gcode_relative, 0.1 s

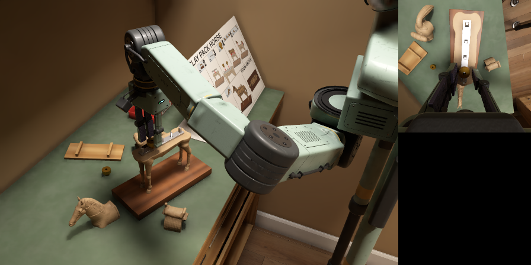R 637 141 192, -1 -1 -100, -94 33 0, 31. Base. Camera 228 809 792, 31 -74 -60, -91 -41 2

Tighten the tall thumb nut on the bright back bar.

G91 G1 X0.2 Y-0.5 Z0.3 A0.2 B-0.1 C13.1 S31.2
